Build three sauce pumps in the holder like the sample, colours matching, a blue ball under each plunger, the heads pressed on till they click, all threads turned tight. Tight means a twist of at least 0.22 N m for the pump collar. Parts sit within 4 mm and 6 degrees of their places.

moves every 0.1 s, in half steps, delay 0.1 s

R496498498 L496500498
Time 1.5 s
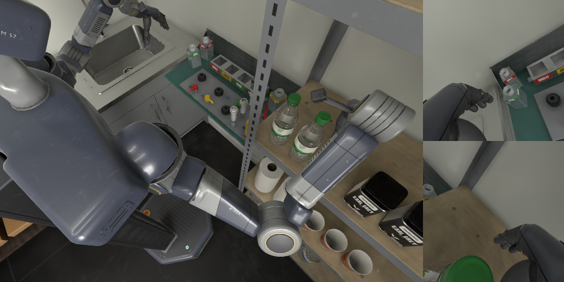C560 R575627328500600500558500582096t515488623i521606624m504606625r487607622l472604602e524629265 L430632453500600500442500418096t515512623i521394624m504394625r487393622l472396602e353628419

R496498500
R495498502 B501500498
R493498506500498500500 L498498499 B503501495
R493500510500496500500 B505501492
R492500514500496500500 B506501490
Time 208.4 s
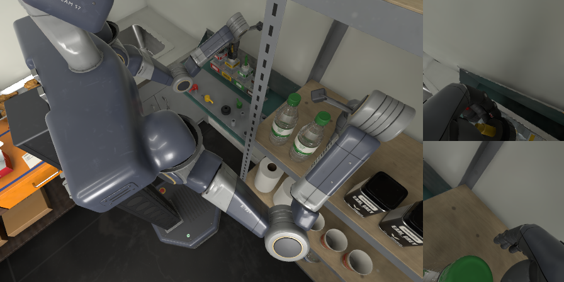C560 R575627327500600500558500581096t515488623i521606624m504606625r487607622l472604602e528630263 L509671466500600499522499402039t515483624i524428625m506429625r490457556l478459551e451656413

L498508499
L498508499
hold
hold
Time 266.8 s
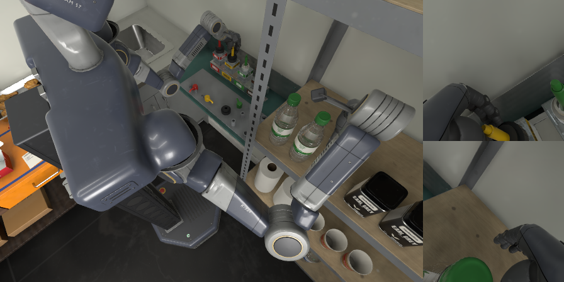C560 R575627328500600500558500581096t515488623i521606624m504606625r487607622l472604602e528630263 L510673469501600502431502428000t511444617i522442623m507439626r490457556l478458551e435664415

Lm498516492
hold
L495504491t507493495i499505498m499512494r500500501l500500501
L493512481497496501500t505514503i501494501m500499499r500502503l501501503
L494514480495476502500t504536507i501483502m500485501r500502505l501502507
L496512480495444502500t504544508i501482501m500482500r500502508l500502505
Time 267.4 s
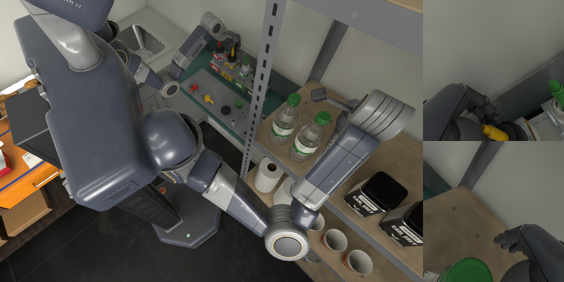C560 R575627328500600500558500582096t515488623i521606624m504606625r487607622l472604602e528630263 L509673469501600502434502425000t512442613i523439624m506437626r490459558l478459552e435664414

L496510480497424503500t504552510i501485501r500501507l500501503
L495514476497420503500t506556509i500494500m500493499l500500502
L499516473497420503500t507560508m500499500
L501520468498418504500t507561506
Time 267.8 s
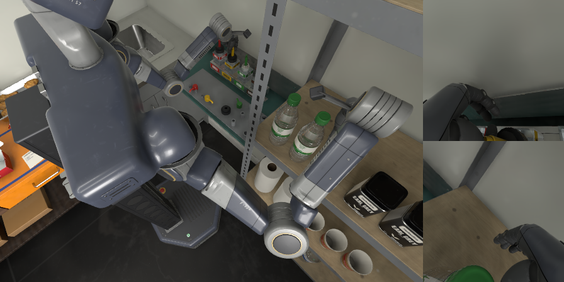C560 R574626329500600499558501582096t515488623i521606624m504606625r487607622l472604602e528630263 L508672471502600501484501401018t514454615i524422625m506421626r490460565l478461557e444660413

L508526464498440504500t508560504m501501500r500500501l500500502
L514528465498474505500t508559503
Lt508559503m501501499
Lt509558502m500501499l501500500
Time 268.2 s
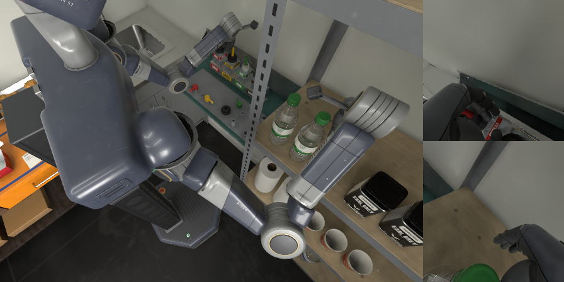C560 R573626329500600500558500582096t515488623i521606624m504606625r487607622l472604602e528630263 L506671471503600502519501402023t516460619i523422625m506422626r490460566l478460559e448657413

Lt509555501
Lt509553501
Lt509552501
Lt507551501
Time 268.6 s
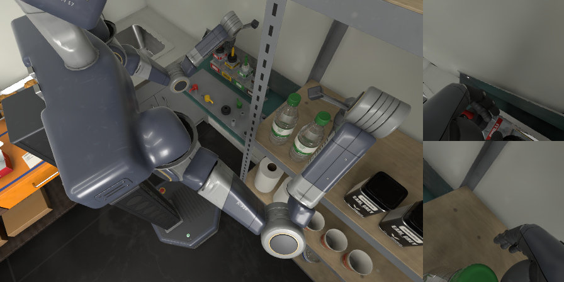C560 R573626329500600499558500582096t515488623i521606624m504606625r487607622l472604602e528630263 L506671471503600501519501402022t514459620i523422625m506422625r490460566l479460559e449657413

Lt504530505i500505500m500505500
L519532463498504505500t502519505
Lt502517505m500505500
L517530468499506506500t502515506i500505500m500505500
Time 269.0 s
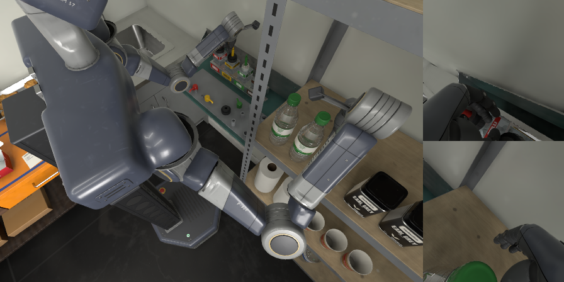C560 R574626328500600500558500581096t515488623i521606624m504606625r487607622l472604602e528630263 L507671470503600500518499402012t512453618i523427625m506427625r490460566l479460559e449657413

L519526473502510505500t504515506i500505500m500505500
L516522479502520505500t504517508m500505500
L513520482501530507500t505520509i500505500m500505500
L512520483499536506500t506523509i500505500m500505500
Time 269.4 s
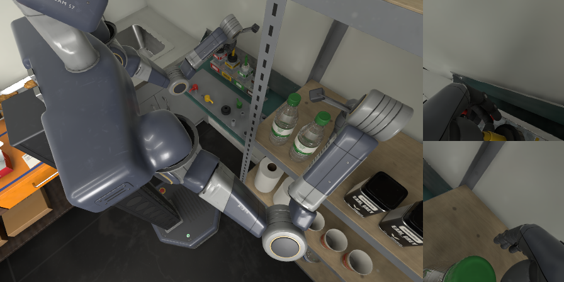C560 R574626327500600500558500581096t515488623i521606624m504606625r487607622l472604602e528630263 L508672468502600500506500400000t509445615i523432625m506432625r490460566l479460559e446660412

L510520483498538504500i500505500m500505500
L508520482498540504500t507523509i500505500m500505500
L508520482498540504500i500505500m500505500
L507520484499538502500i500505500m500505500
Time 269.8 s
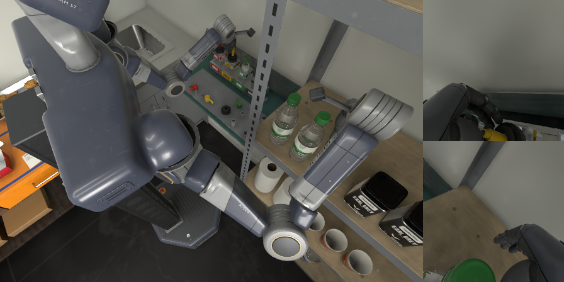C560 R574626328500600500558500581096t515488623i521606624m504606625r487607622l472604602e528630263 L508672468501600501478501402000t507447616i523438625m506438626r490460566l479460559e441662412

L506520483499538502500i500501500m500506500
L504522482498540504500m500506499
L504522482497540503500m500507499
L504522482497538501500m500507499
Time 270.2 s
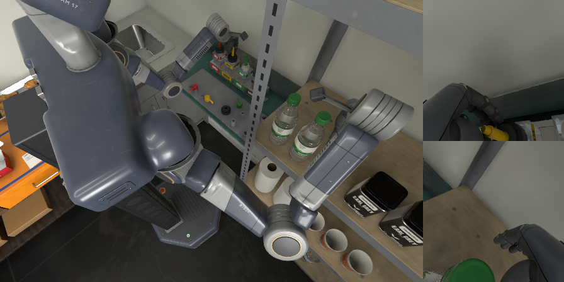C560 R574626328500600500558500581096t515488623i521606624m504606625r487607622l472604602e528630263 L509672468500600502452502412000t506450616i524438626m507442626r490460566l479460559e438664413

L504522482496536500500t509516508m500503499
L502522481495522502500t510504504i499509497m499507496r500499498l500500499
Lt511492498i498516494m499512492r500500497l500500497
Lt512485494i497520493m498517490
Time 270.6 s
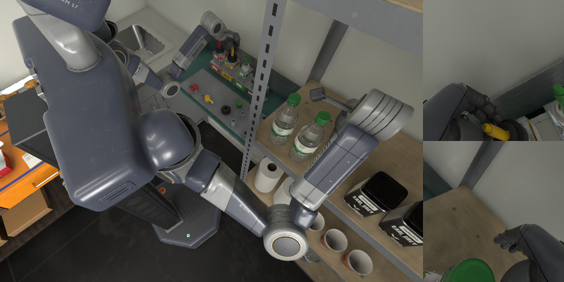C560 R574626328500600500558500581096t515488623i521606624m504606625r487607622l472604602e528630263 L509672468501600502436502423000t505450617i524437626m506444626r490460565l479460559e436664413

Lr500500497
Lt512486494i497518493r500500497l501500498
Lt511486494i497518494m495518491l501499498
L498496495500500500500i497518493r500500497l500499498
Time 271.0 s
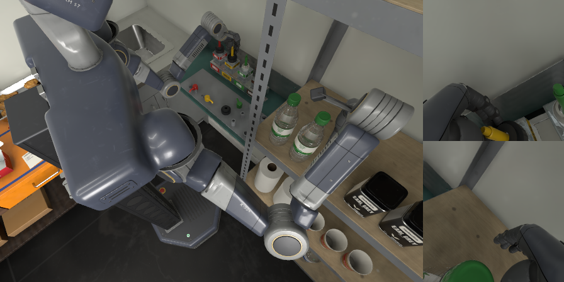C560 R574627328500600500558500581096t515488623i521606624m504606625r487607622l472604602e528630263 L509673469501600502436502423000t507448617i523441625m510444626r491460562l479460556e436664413

Lt511486493m495519490l500500498
L496502494t510485493i498517493m497521489r500500497l500500498
Ll500499498
Lr499499498l500499498
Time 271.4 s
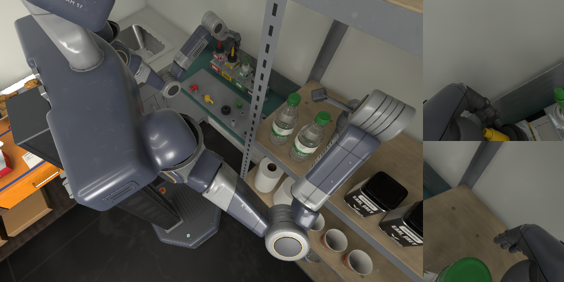C560 R575627328500600500558501581096t515488623i521606624m504606625r487607622l472604602e528630263 L510672469501600502436503423000t509448618i523444625m508443627r491460559l479460553e436664414

L495498498500500500500t509484492i497516494
Lt509485491l500499499
Lr500499499
Lt510485490i496515493
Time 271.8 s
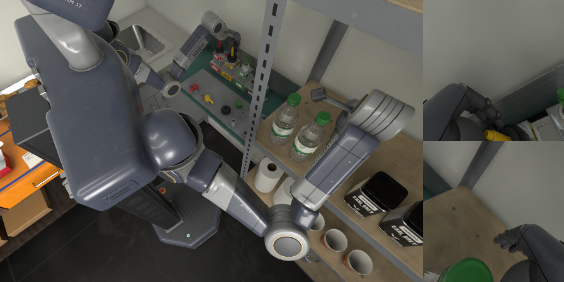C560 R575627328500600500558500581096t515488623i521606624m504606625r487607622l472604602e528630263 L510672470502600503436503423000t509447618i524446625m508443628r490459557l478458551e436664414

L494500493m496521489
L494508484497500501500t508494495i497508496m497513493r500500501l501501501
L492518474494496504500t506516503i499494500m498496498r500501504l501502503
L492520474494470504500t505535505i500480501m498480500r500501508l500501505
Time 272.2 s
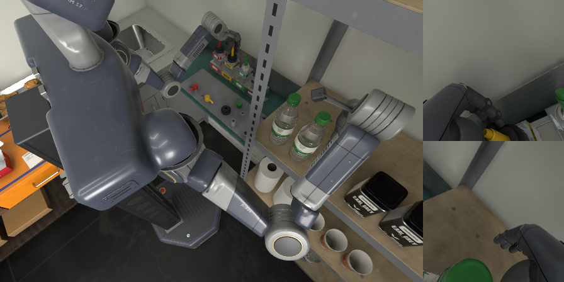C560 R575627328500600500558500582096t515488623i521606624m504606625r487607622l472604602e528630263 L510673469501600502438502422000t510446615i524443625m507442627r490459558l479459552e436664413

L494518480495440502500t505542507i501479500m500478500l500501504
L497514481497422503500t505550510i499481499
L499516478497418503500t506554510i499492499m499493499r500500502l500500502
L502518472497418503500t506559509i499498500r500500502l500500502
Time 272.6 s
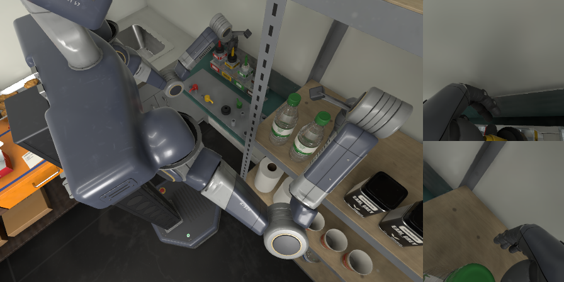C560 R574626329500600499558501582096t515488623i521606624m504606625r487607622l472604602e528630263 L508672470502600501486501401018t513454614i524421625m506421627r490460565l478460557e443661412

L505522469498422504500t508561507
L510526467498446505500t509562505m500501499
Lt509562503i500501500l500501501
Lt511560502
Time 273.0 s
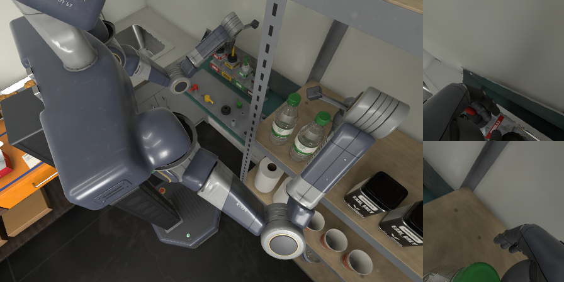C560 R573626328500600500558500582096t515488623i521606624m504606625r487607622l472604602e528630263 L506671470503600502526501403022t516459618i524422625m506422626r490460566l478460558e450657412

Lt510559502
Lt506547504i500502500m500503499l501500501
Lt501527506i500505500m500506500
L526534468495504506500t500522505
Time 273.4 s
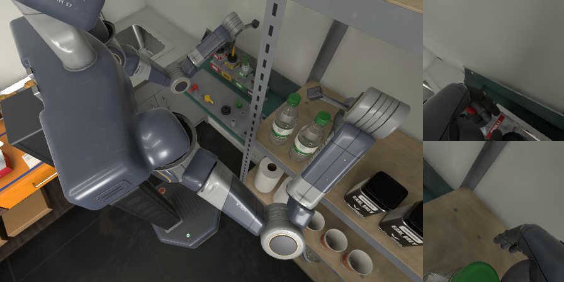C560 R573626328500600500558500582096t515488623i521606624m504606625r487607622l472604602e528630263 L506671470503600502525501403016t515455618i524424625m506424625r490460566l479461559e450657412

L524532471495506506500t500520506i500505500m500505500
L519528478497506507500t502519508i500505500m500505500
L513524482498516505500t504520511i500505500m500505500
L510522483498530505500t504521511i500505500m500505500
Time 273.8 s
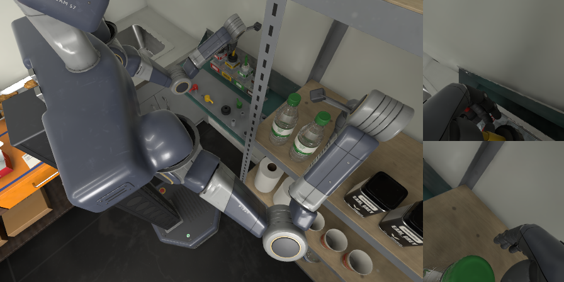C560 R574626327500600500558500581096t515488623i521606624m504606625r487607622l472604602e528630263 L508672468502600501518500402000t511445614i524431625m506431625r490460566l479461560e449658411

L509522484500536504500t504520511i500505500m500505500
L509522484498538504500t504519510i500505500m500505500
L507524485498538504500t505518510i500505500m500505500
L506524487498540504500t505517509i500505500m500506500
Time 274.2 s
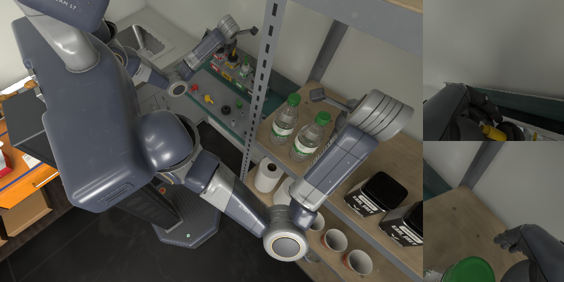C560 R574626328500600500558500581096t515488623i521606624m504606625r487607622l472604602e528630263 L509672468501600501491502400000t510443615i524436625m506436626r490460566l479461560e445661411

L504524486497540503500t505516509i499500500m500506499
L504524486497538503500t506514508m500507499
L504522486497538503500m500508499
L503522484497540503500t506513507
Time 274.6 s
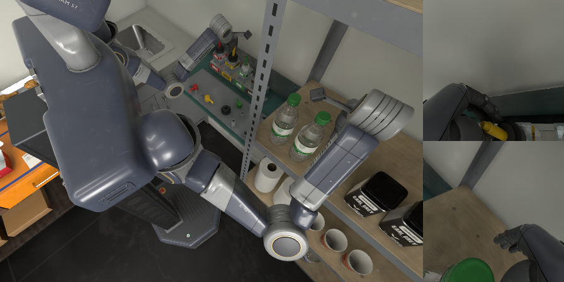C560 R574627328500600500558500581096t515488623i521606624m504606625r487607622l472604602e528630263 L509672468501600502464502407000t509443617i523435626m506438627r490460566l479461560e440663411

L502522486497540503500i501501500m500510498
L502522486497538503500m500511498
L500522485495526502500i500503500m500508497
L501522483495512502500t508500501i499509497m499513493r500500498l500500498
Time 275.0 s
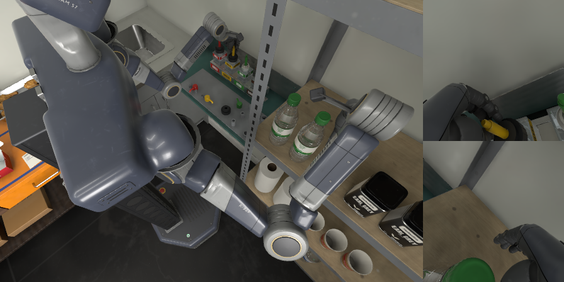C560 R574627328500600500558500581096t515488623i521606624m504606625r487607622l472604602e528630263 L509672468501600502442502418000t508445618i524434626m506440629r490460566l479461560e437664412

Lt509489495i498515495m499518489r500500497
Lt510483490i498518493m499522487l500500497
Lt510484491r500500497
Lr500500497l501500498
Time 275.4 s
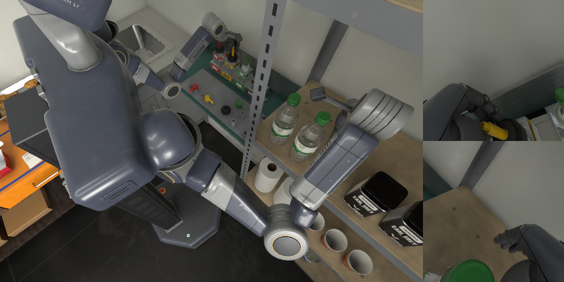C560 R574627328500600500558500581096t515488623i521606624m504606625r487607622l472604602e528630263 L509673468501600502441502419000t508442617i524437625m503439628r490460563l479461557e437664412

L499498497500500500500r500500497l501499498
L497496497r500500497l501499498
Li498512496r500500497l500500498
Ll500500498
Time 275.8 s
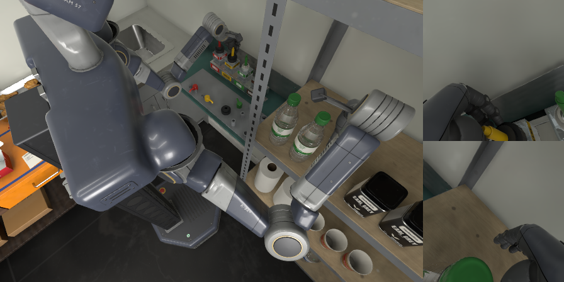C560 R575627328500600500558500581096t515488623i521606624m504606625r487607622l472604602e528630263 L509673468501600502441502419000t508442617i524441624m502439628r490460560l479460554e437664412

Lr500499497l500500498
L496498498500500500500l500499498
hold
Lr499499499l500499499
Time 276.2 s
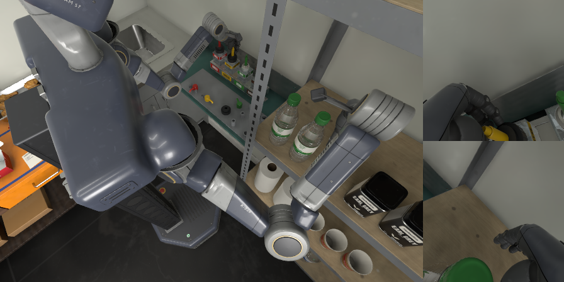C560 R575627328500600500558500581096t515488623i521606624m504606625r487607622l472604602e528630263 L509672469502600502441503419000t509441617i524442624m502439628r490459557l479459552e437664412

hold
L497500497t509487493m503522488
L496508489497498501500t508498499i498505498m503516491r500500501l500500501
L497516481497492503500t506522507i500492501m503500496r500500502l501501504
L497516481496466505500t501542508i501483501m503481500r500501506l501502507
L500514485496436505500t500548508i501483501m501476502
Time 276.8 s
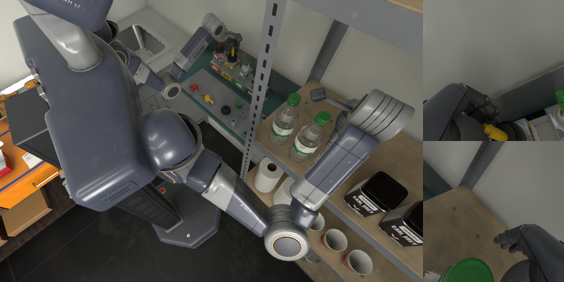C560 R574626328500600500558500582096t515488623i521606624m504606625r487607622l472604602e528630263 L509673468502600501446502416000t515439615i524437625m504444624r490459558l479459554e438664411

L501514483498420504500t500556509i500488501m501481502
L502516477498418504500t502559507i499495500m501492500r500500502l500500502
L503518469498418505500t503560506i499499500r500500502
L507520466498422505500t504561506r500500502
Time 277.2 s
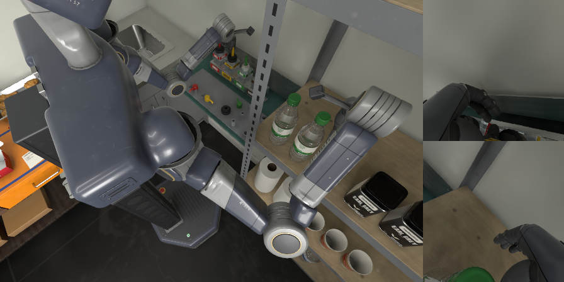C560 R574626329500600499558501582096t515488623i521606624m504606625r487607622l472604602e528630263 L508672471503600501502500400017t516454616i524422626m506422626r490460563l479461559e448659411

L512524464499450508500t503558504r500500502
L517524462499482506500t504558502
L521526459t503558500
Lt503558500
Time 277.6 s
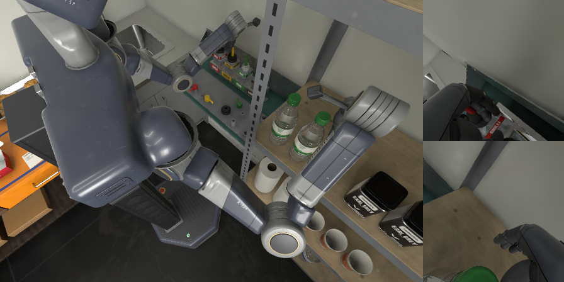C560 R573626329500600499558500582096t515488623i521606624m504606625r487607622l472604602e528630263 L506671472503600501533500406022t516459620i524422626m506422625r490460566l479461559e452655412

Lt501559500
Lt499558500
Lt498557499
Lt497555498
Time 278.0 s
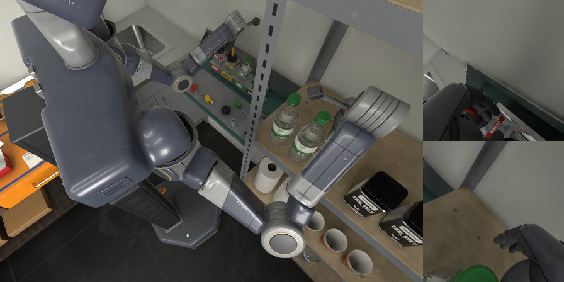C560 R573626329500600499558500582096t515488623i521606624m504606625r487607622l472604602e528630263 L506671472504600501533499406023t515460622i524422626m506422625r490460566l479460559e452655412

Lt499554499
Lt499552499
Lt501545502i500501500m500501500
L519528454500504509500t502524504i500505500m500505500
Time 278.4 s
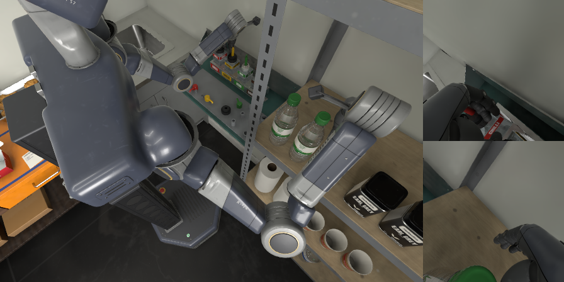C560 R574626329500600499558501582096t515488623i521606624m504606625r487607622l472604602e528630263 L507671472504600500533498406023t513460621i524422626m506422625r490460566l479460559e453655412

Lt502521504i500505500
L521528454502506510500t501516503i500505500m500505500
L522526457506508511500t501510503i500505500m500505500
L523526458510516511500t501508503i500506500m500505500
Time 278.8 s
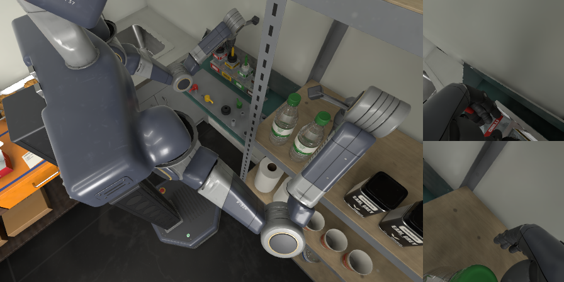C560 R573626329500600499558500582096t515488623i521606624m504606625r487607622l472604602e528630263 L506672471505600496531494405013t514456621i524428626m506427625r490460566l479460559e452655412

L523526460510528511500t502507503i500506500m500505500
L522522462513536510500t502508504i500506500m500505500
L520518465513540510500t503508504i500506500m500505500
L518518464511540509500t503507504i500506500m500505500
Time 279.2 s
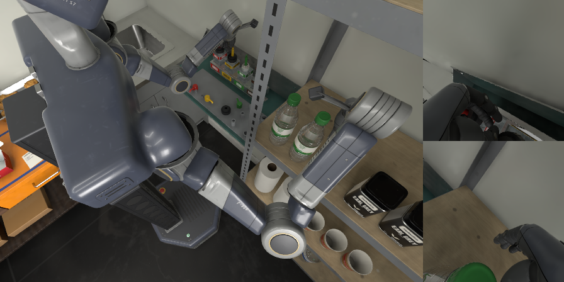C560 R574626328500600499558500581096t515488623i521606624m504606625r487607622l472604602e528630263 L507672470505600495511495401000t512449620i524435626m506434625r490460566l479460559e448659411

L515518467511540509500t503509504i500506500m500505500
L514518469512540508500i500506500m500506500
L512516473510540507500i500506500m500507499
L512516473508540506500i500507500m500507499
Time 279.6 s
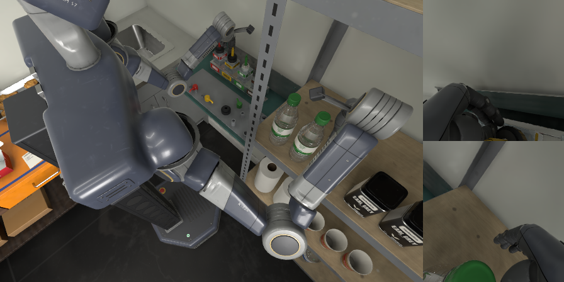C560 R574626328500600500558500581096t515488623i521606624m504606625r487607622l472604602e528630263 L508673469503600497482497402000t511445620i524442626m506437627r490460566l479460559e443662411

L511516472508540506500i500507499m500508498
L508516473506540505500i500502499m500509498
L507516475503540503500m500509498
L507516475501530503500m500509498
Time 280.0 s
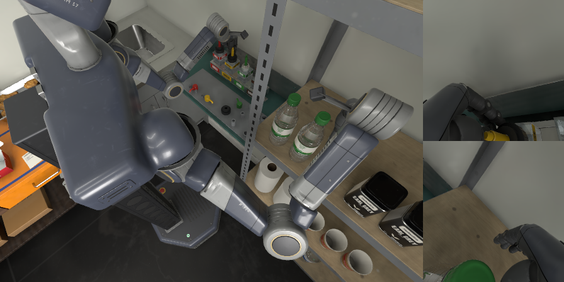C560 R574626328500600500558500581096t515488623i521606624m504606625r487607622l472604602e528630263 L508673469501600500455501411000t509446620i525442627m506438628r490460566l479460559e439664411

Lm500510498
Lm500509497
Lt507499500i498511496m500512494r500500499l500500499
L501498494500500500500t508488493i496517493m499517490r500500497l500500497
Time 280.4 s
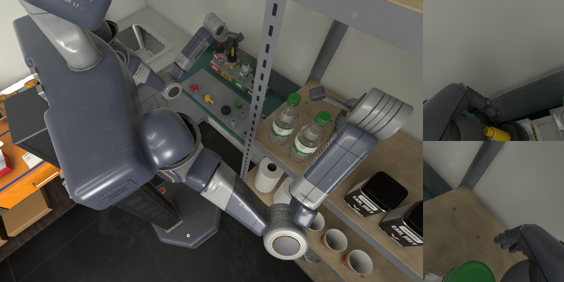C560 R574626328500600500558500581096t515488623i521606624m504606625r487607622l472604602e528630263 L508673469501600502448502415000t509446620i525442627m507440628r490460566l479460559e438664411

Lt510480488i495521491m498521488l501500497
L501498492r500500497
Lr500500497l501499498
Lt506481489l501500498
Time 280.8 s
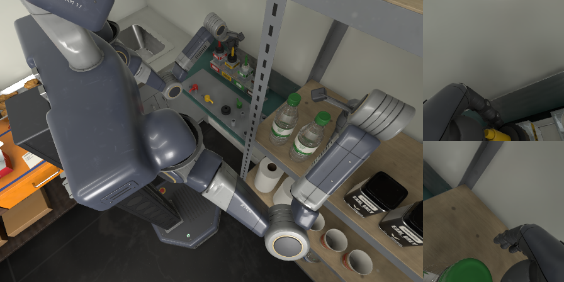C560 R575627328500600500558501581096t515488623i521606624m504606625r487607622l472604602e528630263 L509673470501600502448502415000t513445619i523446625m511440627r490460562l479460556e438664411

L497496497500500500500r500500497l500500498
Ll500500498
Lt506482488m494519490r500499497l500500498
Li498516493l500499498
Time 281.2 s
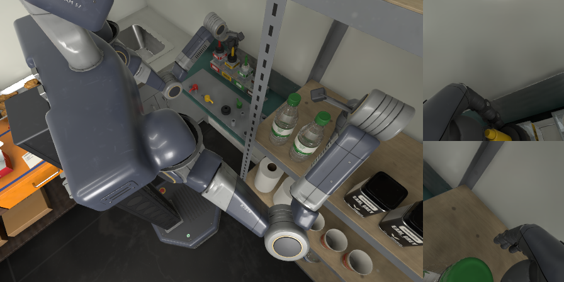C560 R575627328500600500558500581096t515488623i521606624m504606625r487607622l472604602e528630263 L509672470501600502448502415000t512445619i523447625m509440627r490460559l479460553e438664412

Lt506483488
L498504486t506490492i497510495m501515492
L501514468495500502500t499522507i496496500m502487504r500500503l501501502
L502516466495468502500t498547513i498480502m500470508r500501504l501502506
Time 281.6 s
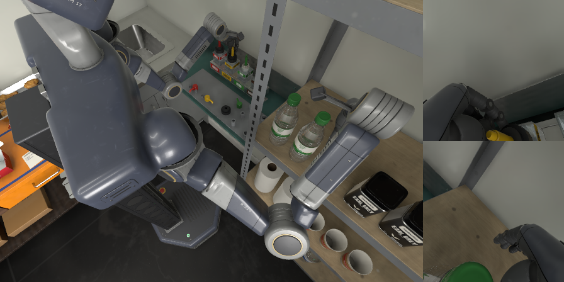C560 R574627329500600499558501582096t515488623i521606624m504606625r487607622l472604602e528630263 L509673470501600502449502414000t517434611i526446625m504455620r490459558l479459553e438664411

L502514472495422502500t498552513i499477501m500470507r500501508l500501504
L505510480497394503500t499555510i499478500m501475504l500501503
L506512476498386504500t500560508i498489499m502489500r500499503l500500502
L511512470499414506500t501563506r500500501
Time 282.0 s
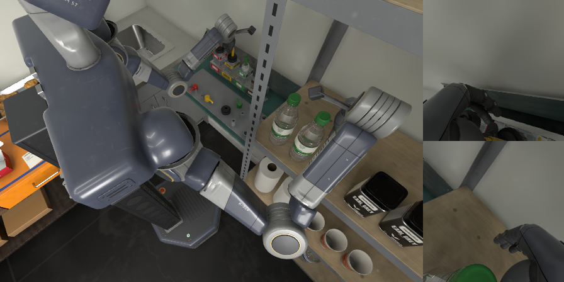C560 R573626329500600499558500582096t515488623i521606624m504606625r487607622l472604602e528630263 L506672470503600500518500402015t515452615i525421626m506422627r490460565l479461557e449658410

L517518468499460508500t500562505i499501500l500500502
Lt505559504i500501500
Lt508558503
Lt507555503i500501500m500502500
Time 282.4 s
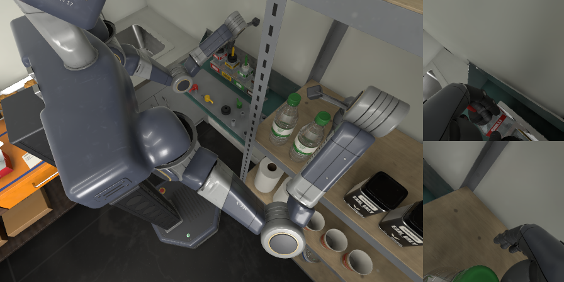C560 R573626329500600499558500582096t515488623i521606624m504606625r487607622l472604602e528630263 L505671471503600501535500406023t513460619i524422626m507421626r490460566l478461559e453655411

L526528461497504507500t503531506i500505500m500506499
L529528460499506508500t501523504m500506499
Lt501518504i500505500m500506500
L529528465500506511500t501514504i500506500m500505500
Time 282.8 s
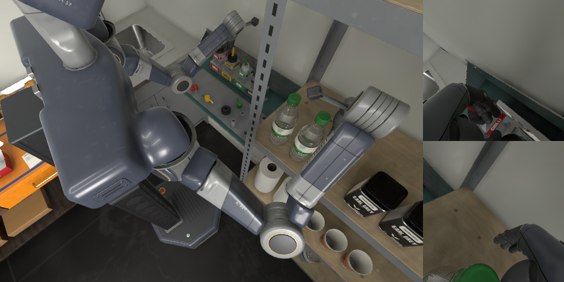C560 R573626328500600500558500582096t515488623i521606624m504606625r487607622l472604602e528630263 L505672470505600499533498406012t514454619i524427626m507428625r490460566l478461559e452656410

L527524470502514510500t501514506i500506500m500505500
L521520477502526510500t503518509i500506500m500506500
L519518482502536510500t504518509i500506500m500505500
L516518483501538507500t505517509i500506500m500505500
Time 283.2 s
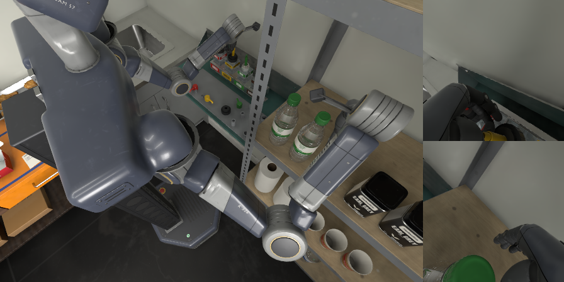C560 R574626327500600500558500581096t515488623i521606624m504606625r487607622l472604602e528630263 L507672468503600500515500401000t510445616i524434626m507434626r490460566l478461559e449658410

L515518482499538506500t505516509i500506500m500506500
L512518483500538504500t506516509i500506500m500506500
L509518484501538503500t507515509i500501500m500506500
L508518486498540504500t508514508m500508499
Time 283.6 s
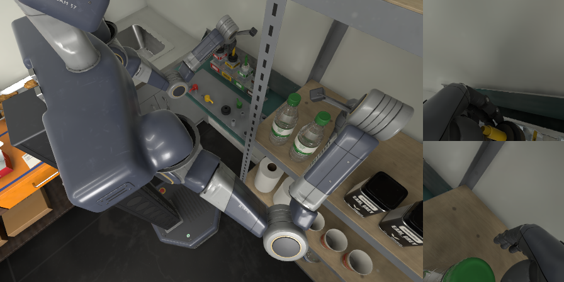C560 R574626328500600500558500581096t515488623i521606624m504606625r487607622l472604602e528630263 L508672468501600502488502401000t506444617i525437627m507437627r490460566l478461559e445661409

L507520485497540503500t509513508m500509499
L507520485497540501500m500510498
L507518485497540501500m499511497
L507520485496540500500t510506503i499508498m499509495
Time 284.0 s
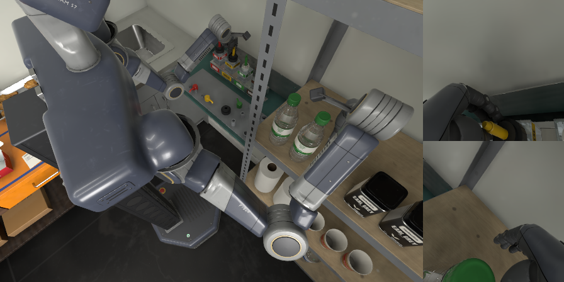C560 R574626328500600500558500581096t515488623i521606624m504606625r487607622l472604602e528630263 L508672468500600502460502408000t505445619i524435626m507440628r490460566l478461559e440663410

L505520485496530500500t511494497i498515495m498515491r500500498l501499498
Lt513483490i497521492m498520488r500500497
L506518483t512482490l501500497
Lr500500497l500500498
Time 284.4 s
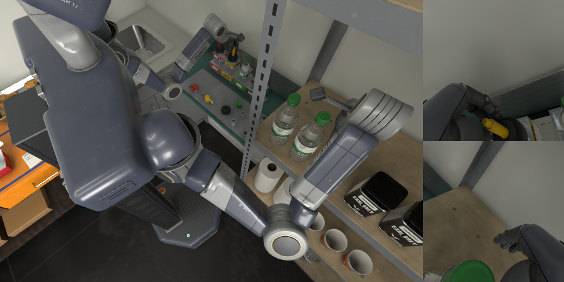C560 R574627328500600500558501581096t515488623i521606624m504606625r487607622l472604602e528630263 L509673469501600502450502414000t508444618i524441625m509440627r490460563l479460557e439664410

Lr500500497l500500498
Lt510484491l500500498
L498496495500500500500r500500497l501499498
Ll500499498
